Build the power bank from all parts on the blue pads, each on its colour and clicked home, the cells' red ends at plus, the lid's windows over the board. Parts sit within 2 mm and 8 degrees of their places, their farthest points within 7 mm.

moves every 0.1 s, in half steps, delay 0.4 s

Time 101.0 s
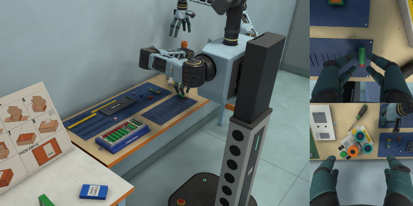C531 R542646705500600500434500425112t519434631i519566631m481566631r481434631e615608690 L547716648500600500564500577022t518519631i519481631m481481631r481519631e498644591

hold
hold
L499500498t500496500i500505500m500504500r500495500
hold
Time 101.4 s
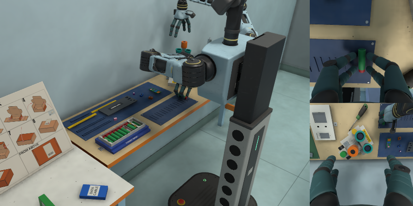C531 R541646705500600500434500425112t519434631i519566631m481566631r481434631e615608690 L547721648500600500564500577022t518519631i519481631m481481631r481519631e499646591

Li500505500m500504500r500495500
Lt500501500i500504500m500504500r500499500
L499490496500498500500t500498499i500503498m500503499r500496498
L497476492500496500500t500495498i500508497m500507497r500491496
L487448482500484500500t500491497i500512495m500511495r500486494
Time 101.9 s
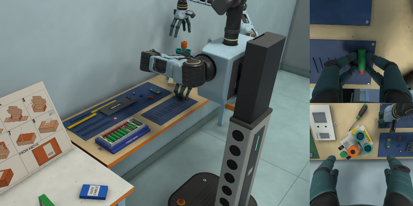C531 R542646705500600500434500425112t519434631i519566631m481566631r481434631e615608690 L547721649500600500564500577015t518516631i519485631m481484631r481516632e499646591

L473428465500466500500r500487495
L453434438500440500500t500493498
L434454414500416500500m500511496
L421476399500400500500
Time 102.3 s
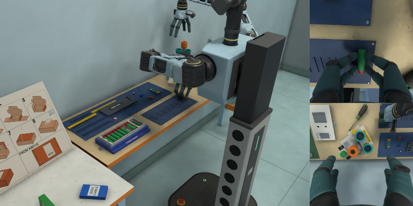C531 R541646705500600500434500425112t519434631i519566631m481566631r481434631e615608690 L546719648500600500563500578013t518515630i519486631m481486631r481515631e498645590

L416490393499394498500
L415498391497392500500
L415500391497392500500
L415500391497390500500
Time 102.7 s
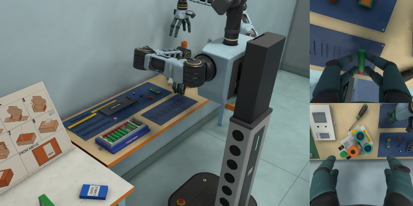C531 R542646705500600500434500425112t519434631i519566631m481566631r481434631e615608690 L538709638500600501532499595012t518514630i519486631m481486630r481514630e487640579

L415500391497390500500
L415500391497390500500
L415500391498392501500
L415500391498392501500
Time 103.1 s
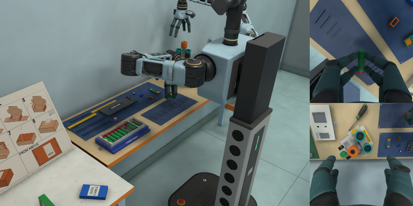C531 R541646705500600500434500425112t519434631i519566631m481566631r481434631e615608690 L522709618500600501463499593012t518514630i519486631m481486630r481514630e476639557

L417500390497392500500
L417500390497392500500
L417500390497390500500
L415500391497390500500
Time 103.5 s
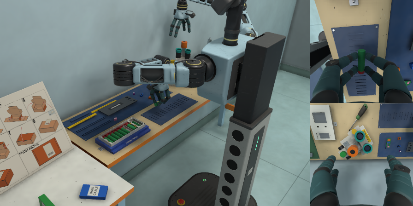C531 R541646704500600500434500425112t519434631i519566631m481566631r481434631e615608690 L507709600500600501415499553012t518514630i519486631m481486630r481514630e474639532

L415500391498390501500
L416500393498392501500
L419502396498396501500
L432506411498412501500
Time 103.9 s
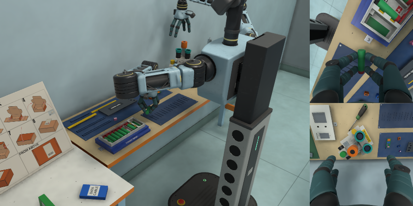C531 R541646704500600500434500425112t519434631i519566631m481566631r481434631e615608690 L493709582501600501400501493012t518514630i519486631m481486630r481514630e482639508

L446510431498432501500
L468512459498458501500
L485514479m500512495r500489496
L498512494
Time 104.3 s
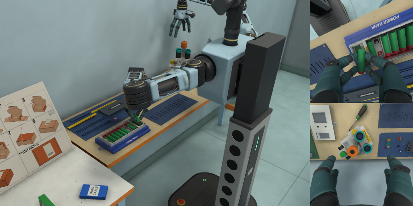C531 R541646704500600500434500425112t519434631i519566631m481566631r481434631e615608690 L481709567500600501418501443012t518514630i519486631m481486630r481514630e493637491

L502510499
hold
hold
hold
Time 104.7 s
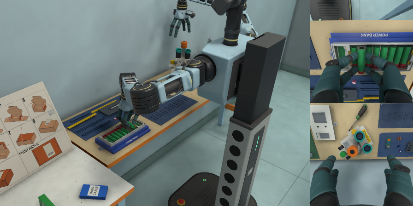C531 R541646704500600500434500425112t519434631i519566631m481566631r481434631e615608690 L475711560500600500434500425012t518514630i519486631m481486630r481514630e496637489

hold
hold
hold
L503498500
hold
